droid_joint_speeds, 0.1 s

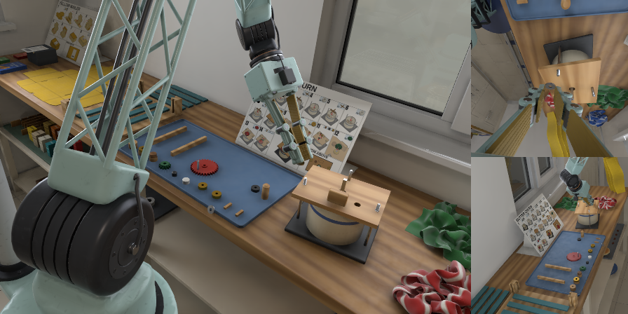R joints -18 32 118 -40 62 -31, 603 -11 228, -15 -64 -75, 98 -21 -1, 21. Torso joints 167. Base. Camera -148 -395 716, 67 53 -53, 65 -76 7

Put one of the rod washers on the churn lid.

[0.13, 0.00, 0.02, -0.08, -0.12, -0.04, 0.93, 0.000, 0.000, 0.000, 0.00]
